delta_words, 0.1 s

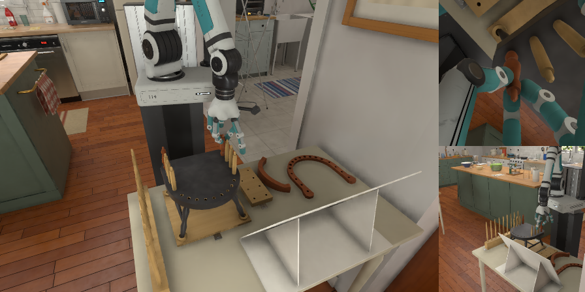R 12 442 674, -2 100 -2, -93 -3 -37, 9, tips 0 -11 145, 89 -29 145, 8 11 145, -8 10 146, -89 -29 145. Base. Camera 662, 0 58 82, 100 0 0

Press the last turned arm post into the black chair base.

R up 4 tipaway 0 close 1t500525482i500500500m485480483r515480483l500500500
